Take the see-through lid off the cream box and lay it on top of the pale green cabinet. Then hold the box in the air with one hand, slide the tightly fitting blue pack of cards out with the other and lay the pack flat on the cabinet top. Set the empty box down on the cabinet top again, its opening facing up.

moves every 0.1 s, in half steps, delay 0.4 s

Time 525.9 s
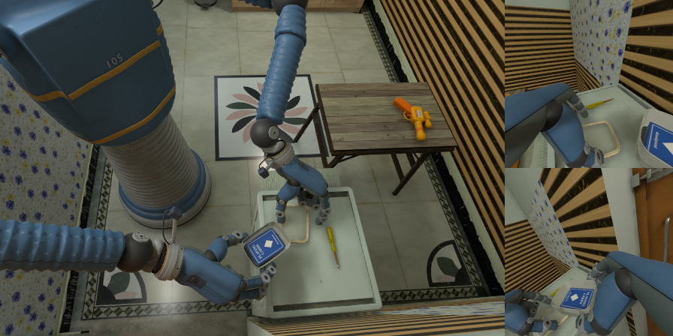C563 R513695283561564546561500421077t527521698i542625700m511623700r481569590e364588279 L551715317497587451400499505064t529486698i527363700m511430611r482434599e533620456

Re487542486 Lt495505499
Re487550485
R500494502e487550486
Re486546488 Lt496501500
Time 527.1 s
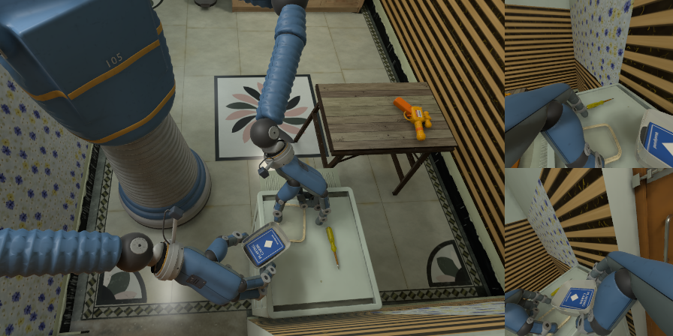C563 R513695283561565546561500421077t527521698i542625700m511623700r481569590e355600275 L551715317497587451400499505072t527493698i527360700m511430620r482436606e532620455

Re495546497 Lt496498500
Re497550497 Lt496498500
Re494550499
Re496554499
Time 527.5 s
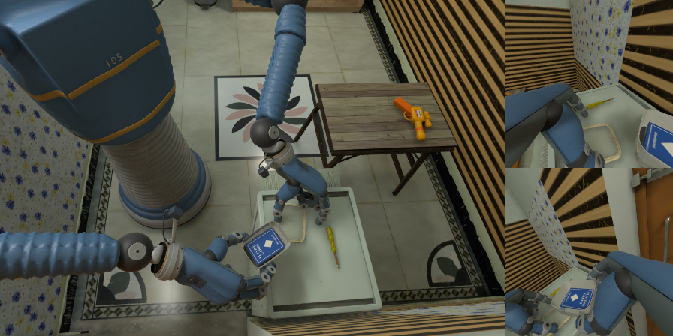C563 R513695283561565546561500421077t527521698i542625700m511623700r481569590e352607274 L551715316497587451400499505072t526493698i527360700m511430620r482436606e532620455

Re492554500 Lt496498500
Re496556501
Re497562503
Re495564505
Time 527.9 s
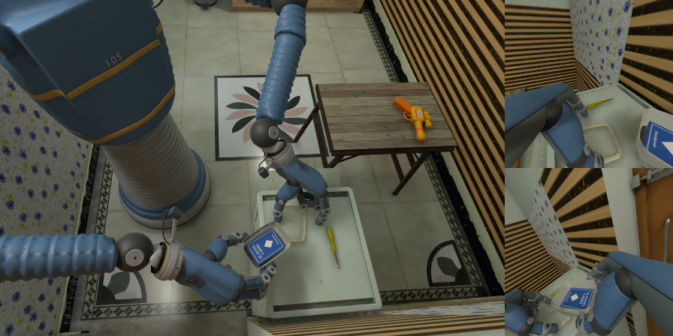C563 R512695283561565546561500421077t527521698i542625700m511623700r481569590e348614273 L550715316496587451400499505071t526492698i527360700m511430620r482436606e532620456

Re499556506
hold
Lt496498500
hold
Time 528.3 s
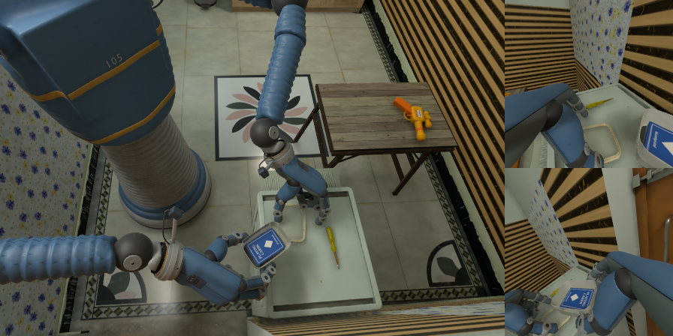C563 R513695283560565546561500421077t527521698i542625700m511623700r481569590e345625273 L550715317496587451400499505071t526492698i527360700m511430620r482436606e533620456

hold
Lt510498500i505500499m499506499
Lt513495500m499500505
Lt513493499i506500500m500498507
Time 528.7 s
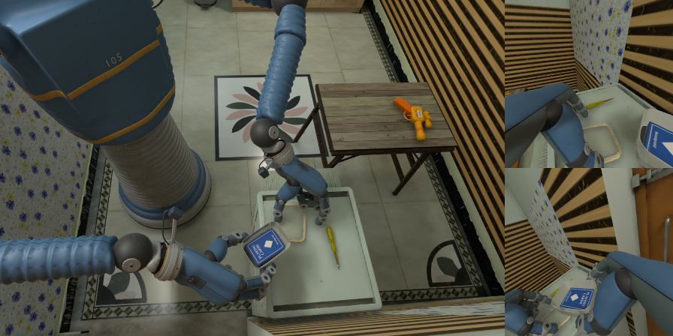C563 R512695283561564546561500421077t527521698i542625700m511623700r481569590e343629273 L550715316496587451400499505071t526491698i527360700m511430620r482436606e533620456

Lt510493499i505500501m500498507
Lt507497499i505500500m500499506
Lt499503500i503500500m500500505
Lt495505501i501500500m500500505
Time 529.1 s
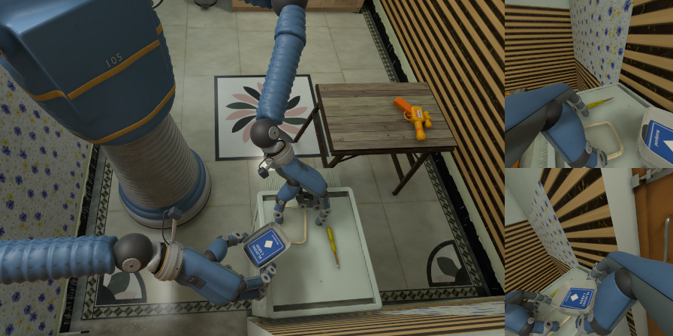C563 R513695283561564546561500421077t527521698i542625700m511623700r481569590e343629273 L551716317497587451400499505066t539487698i532360699m510431624r482436606e532621456

Lt494505501m500501504
Lm500501504
Lm500501504
Lm500501504
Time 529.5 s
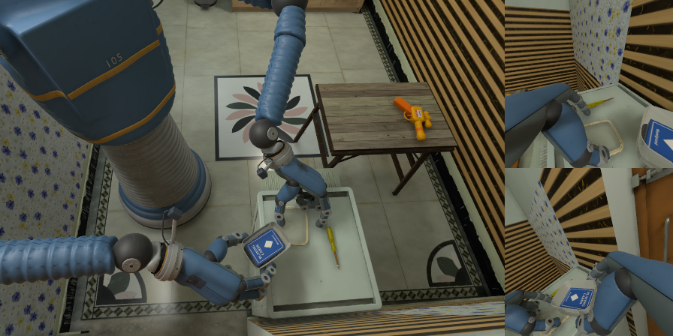C563 R512695283561564546561500421077t527521698i542625700m511623700r481569590e343629273 L551716317498587451400500505066t541487698i537360700m510431632r482436606e532621455

Lt499500500m500501504
Lt498500500m500501504
Lt499500500m500501504
Lt502500500m500500504
Lt503501500m500500504
L501496504t503501500m500500504
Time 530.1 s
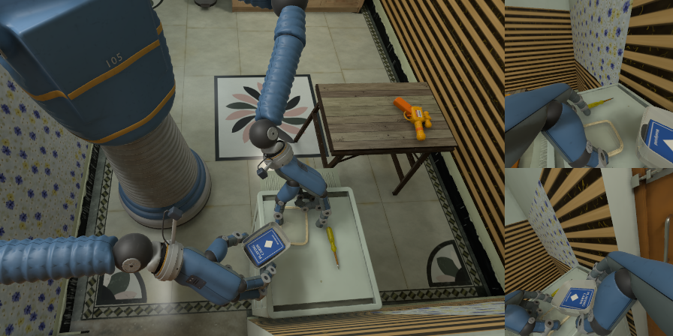C563 R513695283561564546561500421077t527521698i542625700m511623700r481569590e343629273 L551716317498587451400500505067t538490698i537360700m510433641r482436606e532621455

Lt499500500m500501504
Lm500501504
Lm500500504
Lm500500504
Lm499500504
R501494506498498501500 L500488502m499500504
R503490511494496507500 L499472504m500500504
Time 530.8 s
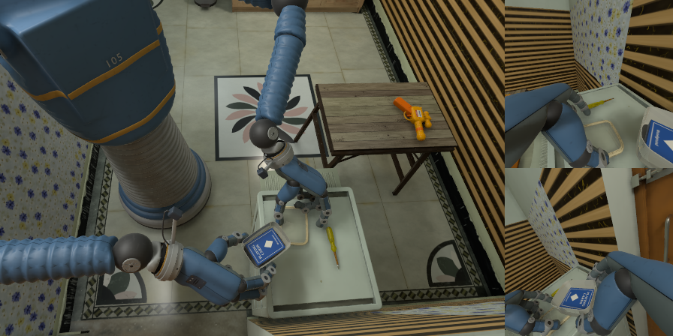C563 R513695283561564546561500421077t527521698i542625700m511623700r481569590e343629273 L551716317498587451400500505067t539490698i537360700m510434650r482436606e532621456

R510482517489490512500 L500448508494500501500m500500504
R515474522484486517500 L500426516484498500500m500500504
R520466528481480520500 L498420524473500500500m500500504e518500560
R523464530478478523500e587400515 L495424530467502500500m500500504
R523462530475478525500 L491440535463508501500m500500504
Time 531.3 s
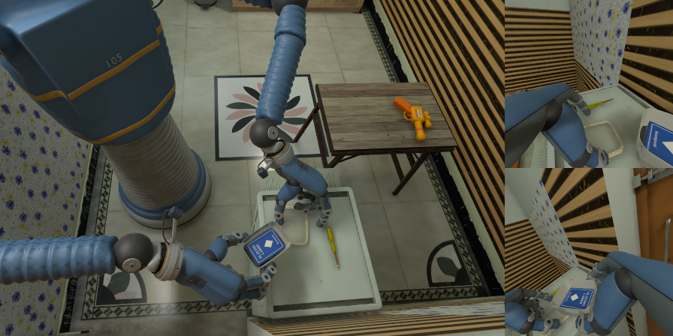C563 R513695284559566546562499422077t527521698i542625700m511623700r481569590e346624273 L551713317498587451400500505067t539490698i537360700m510434656r482436606e533618457

R523464532473478526500 L489458534462514503500m500499504
R523462532473478524500 L487474536464520504500m500499504
R522462534472478522500 L486480534464522505500m500499504
R522464534472478522500 L485482535464524505500m500499504
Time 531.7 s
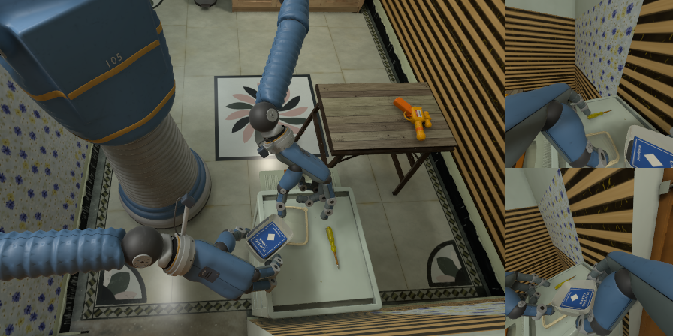C563 R516690288545578544572499430077t527521698i542625700m511623700r481569590e357607275 L551699320498578437400502505067t539490698i537360700m509434662r482436606e537618471

R522464536470478520500 L485482535465524508500m500499504
R521466534470478520500 L485482535465522508500m500499504
R521466534471478518500 L483482535465520510500m499499504
R521468534471476516500 L481484536463516509500m499499504
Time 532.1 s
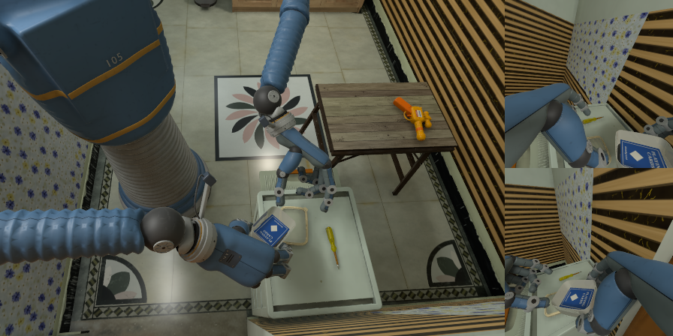C563 R519685293526590535581500441077t527521698i542625700m511623700r481569590e369594280 L548693324489562423401502516068t539490698i537360700m509433667r482436606e539626489

R521468534470476513500 L481482536460512511500m500499504e470598565
R519468533468478513500 L478484538460508513500m500499504e464602555
R517468533469478511500 L476482537459502515500m501498504e458606547
R516468535469478511500 L474484537462496513500m500498504e454606536
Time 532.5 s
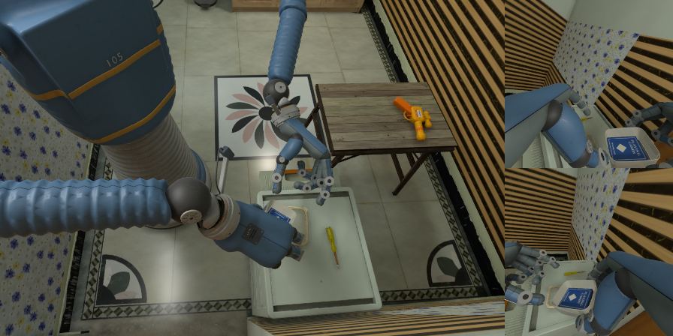C563 R523680298510597520588501453077t527521698i542625700m511623700r481569590e381586286 L545688330475544414404502529069t538490698i537360700m509431673r482436606e536637505

R516468535469478511500 L473484535462490513500m500498504e455600526
R516468535467478508500 L472484530462486511500m500498504e455592514
R516470535468478506500 L472484528462482511500m500498504
R514472534468476506500 L471482526463480509500m499498504
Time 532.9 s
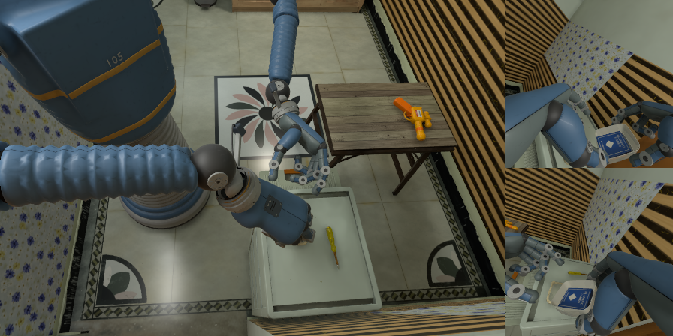C563 R527675303499600501594501467077t528521698i542625700m511623700r481569590e390579294 L541684336469520407405502532070t538490698i537360700m509430678r482436606e530653516

R512472534468476504500 L471484526465478510500m499498504
R512470534468476504500 L473486518465476508500m499498504
R512470534466478504500 L476488504466474506500m500498503
R512474534468478504500 L479494485466476504500m500497504
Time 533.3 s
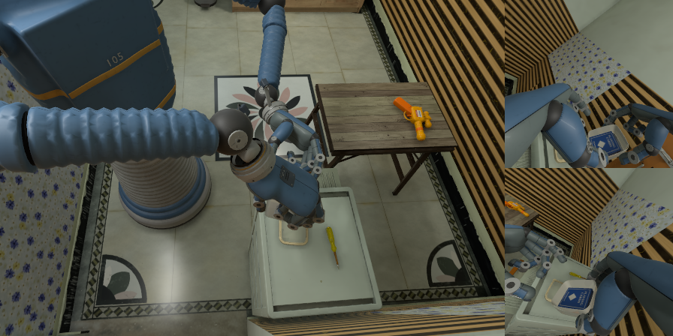C563 R530670308495598480598501480077t528521698i542625700m511623700r481569590e398572302 L538679342477497403403502523071t538490698i537360700m509427684r482436606e522667519

R513476532470478503500 L486498464466476504500
R508478525475482502500 L490502450468480503500e448582393
R503484519481486502500i499487498m499486496 L493504445475484502500e455564398
R500488516484492500500 L494502449485490501500e469540416
